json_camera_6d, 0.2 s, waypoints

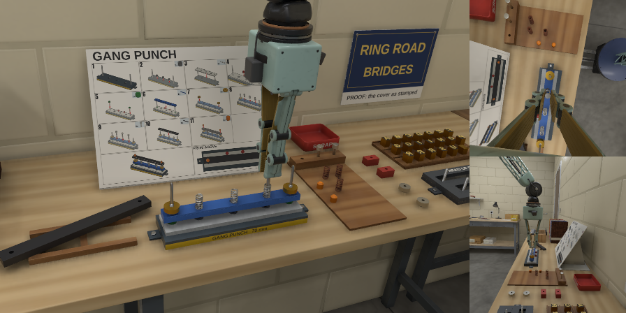R 68 13 840, -6 88 48, 35 46 -81, 14. Camera 533, 6 -88 -48
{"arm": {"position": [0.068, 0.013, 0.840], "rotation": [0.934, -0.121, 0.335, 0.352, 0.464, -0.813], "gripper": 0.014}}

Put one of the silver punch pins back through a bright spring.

{"arm": {"position": [0.067, 0.027, 0.848], "rotation": [0.934, -0.119, 0.336, 0.351, 0.470, -0.810], "gripper": 0.000}}
